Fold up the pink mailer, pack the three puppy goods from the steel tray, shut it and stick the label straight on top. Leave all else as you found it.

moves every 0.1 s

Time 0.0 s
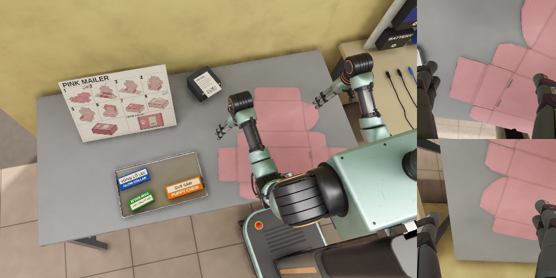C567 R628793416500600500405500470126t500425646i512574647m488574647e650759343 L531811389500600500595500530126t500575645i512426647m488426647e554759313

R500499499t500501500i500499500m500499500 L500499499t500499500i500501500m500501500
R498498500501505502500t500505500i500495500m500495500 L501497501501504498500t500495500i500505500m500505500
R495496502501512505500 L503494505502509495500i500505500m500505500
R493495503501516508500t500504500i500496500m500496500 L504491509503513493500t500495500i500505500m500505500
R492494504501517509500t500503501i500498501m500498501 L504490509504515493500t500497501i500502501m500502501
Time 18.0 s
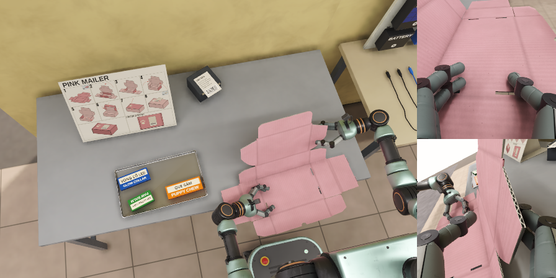C567 R611804377406528480489531594028t500481642i512526645m488525645e676779311 L565840325582545535532515407058t500539646i512463647m488463647e535787232

R506495477517492498500t500508498i500490498m500490498
R506496477517492498500t500491504i500501502m500502502 Lm500495501
R507496476517492498500i500504503m500504503 Lt500501500
R507497476517492499500t500491504i500504503 L500508499
R506497476517492499500t500497501
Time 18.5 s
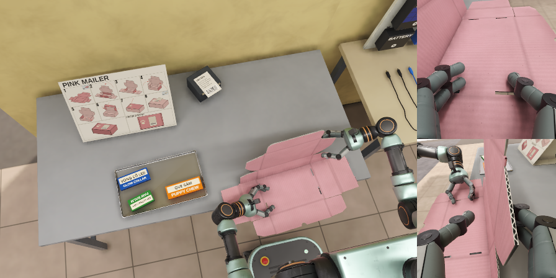C567 R615803365410538478477501597036t500474646i512528648m488527647e680784301 L565840325582545535533514406058t500538645i512463647m488463647e535787232

R506498476516492499500i500498500
R507501475517492499500m500499500
R507505475517491500500i500496499
R508508474517491500500m500498499
R508510474516491501500i500496499 Lm500495501
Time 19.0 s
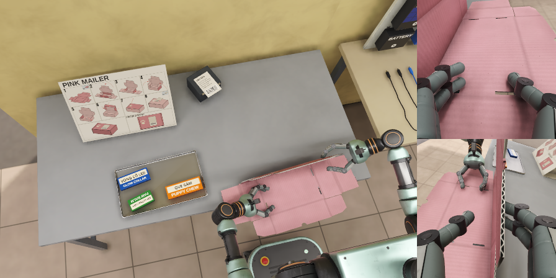C567 R619805352414546478463472589035t500474646i512526647m488526647e685787289 L565840325582545535533514406058t500538645i512463647m488463647e535787232

R508512474516491501500i500496499 Lt500502501
R508513475517491501500i500496499m500498500
R508513477517491500500i500496499
R507514479516490500500t500501500i500498499m500499500
R505515482515490500500t500504499i500496499m500497499
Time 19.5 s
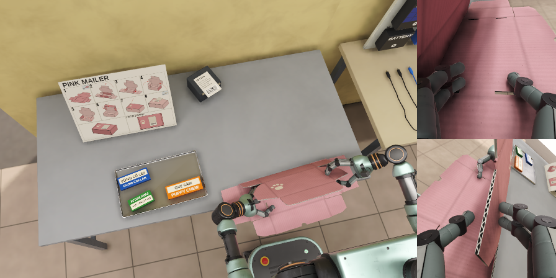C567 R623812339417552479450448569033t500475646i512524647m488524647e691788276 L565840325582545535532514406058t500538646i512463647m488462647e535787232

R505517483516490500500t500507498i500494498m500495498 Lm500495500
R505518485516490500500t500511496i500490497m500491497
R504517487514491500500t500509497 Lt500503500
R501505497502498500500t500495502i500499501m500500501 Lt500504500
R498493507491505499500i500500501 Li500497499
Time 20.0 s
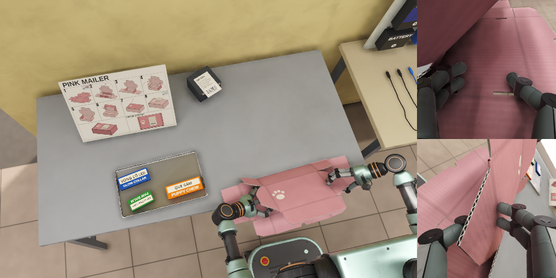C567 R624817334419555480444437553024t500482644i512523646m488522646e692788269 L565840325582544535532514406057t500537645i512464647m488461647e536787232

R498491509491505499500 Lt500506501
Rm500501501 Li500497499m500497500
Lt500506501i500497500m500497501
R499500501i500498500
R499500501499501500500t500499500i500499500m500501500 Lt500506501m500497501
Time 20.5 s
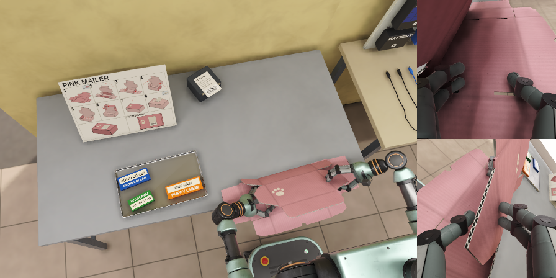C567 R624815336419554479445440558031t500476646i512524647m488524647e692788272 L565840325582545535532513406058t500538645i512462646m488462647e535787232

R497495506494504500500 Lm500498500
R495488512488507500500t500498500m500502500 Lt500506501
R493484519484509500500m500501499 Li500498500
R493485521483509499500m500500499 Lt500506501
R492486523483509499500i500499499 Li500501500m500497501
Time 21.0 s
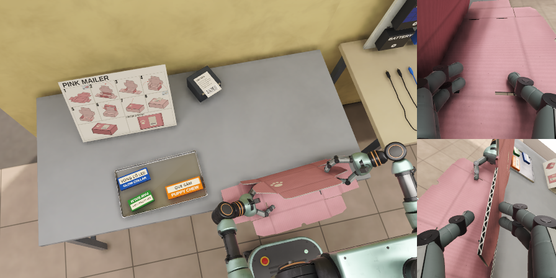C567 R621809344416550478454457578033t500474646i512524647m488525647e690788279 L565840325582545535532513406060t500539646i512460646m488463646e535787233

R492487525483509499500
R491488526483509499500 Li500502500
R491489527483509499500
R491491526483509500500
R491492526483509500500t500499500i500501500m500501500 Lt500505500m500496501
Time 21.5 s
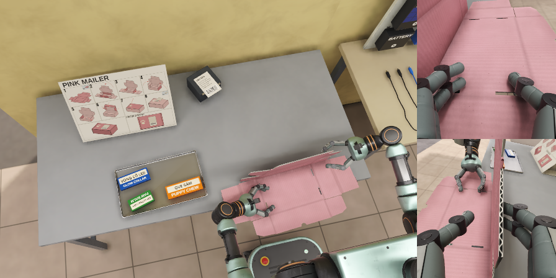C567 R617803357413543477468484593033t500474646i512524646m488524646e684787292 L565840325582545535532513406059t500539646i512462646m488463647e535787233

R492495525483509500500i500502500
R492499525483508501500t500498500i500503500m500502500
R493502524483508502500m500502500
R493503523483508502500t500498500i500502500m500503500 Lm500495500
R493503523483508502500t500498500m500502500
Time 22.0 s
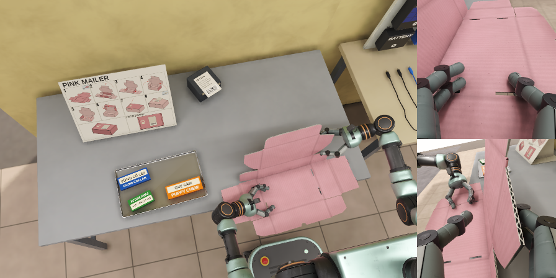C567 R613803370408533478481514597039t500472646i512528646m488527647e679783304 L565840325582545535533513406059t500539645i512462646m488463646e535787232

R493503523483508502500t500498500i500502500m500502500
R493504523483508501500t500498500 Lm500495501
R494505522483508501500t500498500i500502500m500502500
R495506521485508500500t500498500i500502500m500503500 Lt500504501
R497507519487508498500t500498500i500502500 Lm500494501
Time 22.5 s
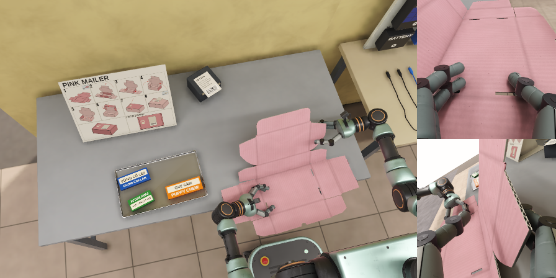C567 R610806382405525482494542590044t500469646i512530647m488530647e675778314 L565840325582545535532513406059t500539645i512462646m488463646e535787232

R500507516488507496500t500497500i500503500m500503500
R503506514488507495500
R511501512491505496500t500498500i500502500m500502500
R522496509495503498500
R533490507
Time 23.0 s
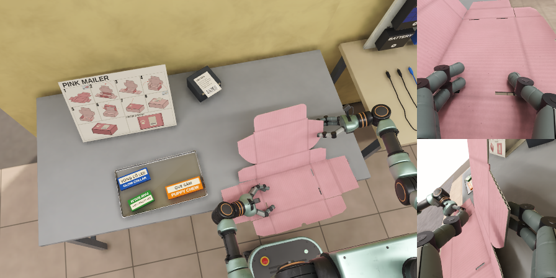C567 R616806388405528486504556583049t500466646i512533646m488533647e677774319 L565840325582545535532513406059t500539646i512462646m488463647e535787232

R540488506 Lm500494501
R537494502502499498500
R529503498504498497500
R520514492506497496500
R516524489507496495500 Lm500494501
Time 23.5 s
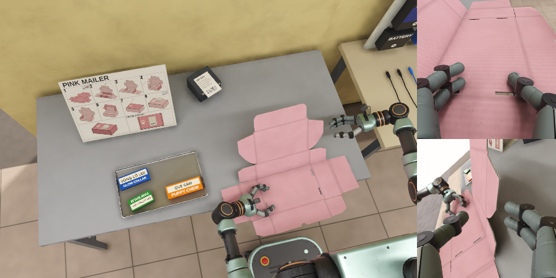C567 R632808387407533485504550586049t500466646i512533646m488533647e686773318 L565840325582545535532513406059t500539646i512462646m488463647e535787232

R514532485508495494500
R513537484508495493500
R513541483509495493500
R512544482509495493500 Lt500505500
R508532487
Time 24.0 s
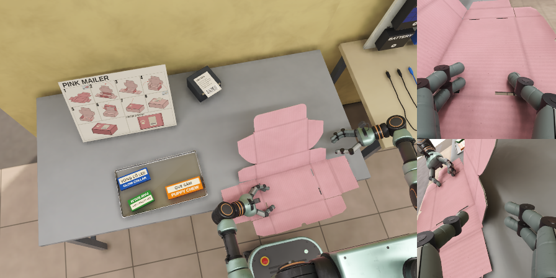C567 R639829378413546483502537593049t500466646i512533646m488533647e688776314 L565840325582545535533513406059t500539645i512462646m488463647e535787232

R502512495502499498500
hold
R499499500 Lm500493500
R498500499
R488504494500498500500
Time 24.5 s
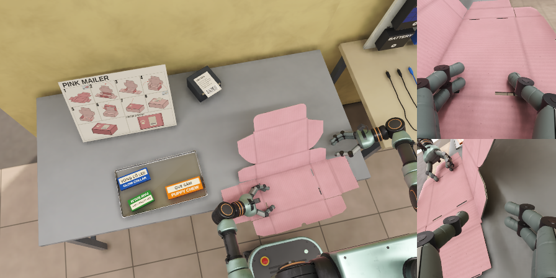C567 R639830378413547483501536593049t500466646i512533646m488533647e688777313 L565840325582545535533513406059t500539645i512462646m488462646e535787232

R474509486500497500500 Lm500493501
R465508484500497500500 Lt500505501
R463503485
R478495485
R495490480
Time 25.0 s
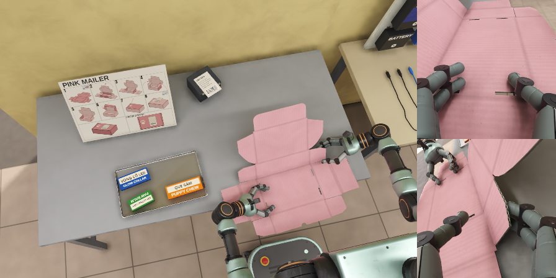C567 R625832369414547480498536593050t500466646i512533646m488533647e681782306 L565840325582545535532513406059t500539645i512462646m488463646e536787232

R505485475
R504484470 Lt500504501
R496485468
R488487471t500502500i500499500
R484491479t500504499i500497499m500497499
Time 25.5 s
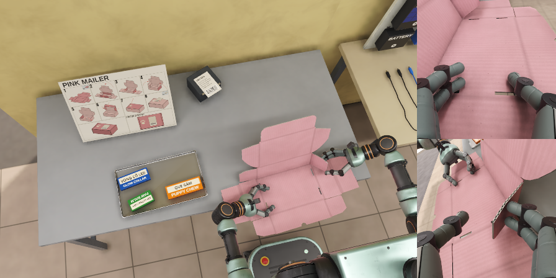C567 R623824355414547481499535593051t500467646i512536647m488533647e686787290 L565840325582545535532514406059t500538646i512462646m488462647e535787232

R485495487t500506499i500495499m500495499 Lm500493501
R486497492i500494499
R488498493t500505499i500493499m500496500
R496496493t500505499i500493500m500496500
R505492492t500506499i500493500m500495500
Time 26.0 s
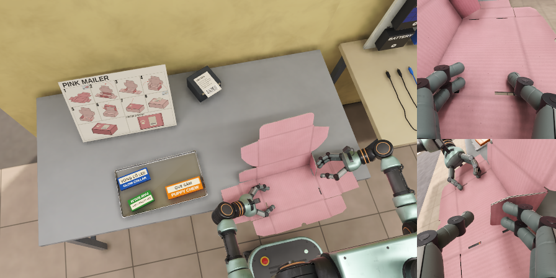C567 R619822350414547481498536593036t500475644i512529646m488527646e683789284 L565840325582545535532513406059t500538646i512462646m488462647e535787232

R511489493t500506499i500494499m500494499
R511490493t500507499i500493499m500494499
R508492494501499500500t500507499i500493499m500494499 Lt500505500
R505494496503498500500t500507498i500494499m500494499
R501497497508497500500t500507498i500493499m500493499
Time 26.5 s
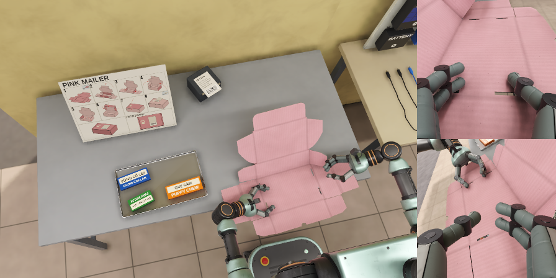C567 R623818347414548481497532595017t500485642i512520645m488518645e689788281 L565840325582545535533513406059t500538645i512462646m488462647e535787232

R497499499513495499500t500497503i500499502m500499502
R494500499515494499500i500500502m500500502
R493501500516494499500t500497502i500502501m500502501
R493502499516494499500t500499501i500500501m500500501
R492501499515494499500t500502500i500498500m500498500
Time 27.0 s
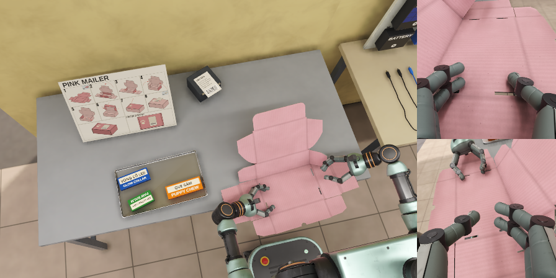C567 R620819346417554486487505599019t500482645i512519646m488518646e687789278 L565840325582545535533513406059t500538645i512462646m488462647e535787232

R492501499515494499500t500508497i500493498m500494498
R492501499516494499500t500503500i500495500m500496500
R491502499516494499500t500502500i500498500m500498500
R490502499516494499500t500497502i500501501m500501501
R489502499515493499500t500500501i500499500m500499500
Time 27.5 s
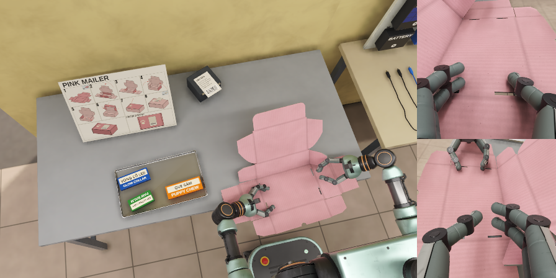C567 R616820346419559493476478594012t500485645i512515646m488514646e682790274 L565840325582545535533513406059t500538645i512462646m488462647e536787232

R489503499515493499500t500507497i500494498m500495498
R486507500513495499500t500502500i500497500m500497500 Lm500494500
R482512501510497499500t500505498i500497499m500497499
R475522504506498499500t500498502i500501502m500502502
R468533507t500501500i500499500m500499500
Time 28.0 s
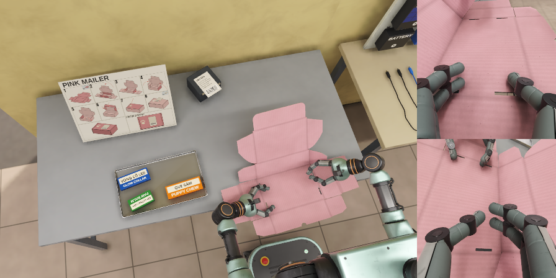C567 R606827347420561498468461587006t500489644i512512646m488512646e671791270 L565840325582545535533513406059t500538645i512462646m488462646e536787232

R473535509500500500500t500498502i500501501m500501501
R483531510t500499501i500499500m500499500
R493525508
R497521506 Lm500494501
R499513503
